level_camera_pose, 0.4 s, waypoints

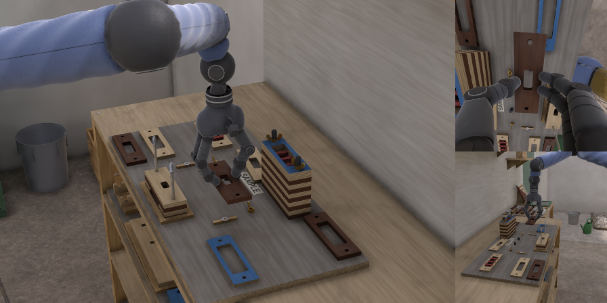R -35 866 1530, 1 100 1, -94 2 -35, 33, tips 0 -32 177, 15 24 178, -15 24 178. Base. Camera 1025, -1 47 88, 100 3 0
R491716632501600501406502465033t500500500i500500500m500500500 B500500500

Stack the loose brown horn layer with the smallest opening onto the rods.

R464705659500600501406501465018t500529489i500479492m500479492
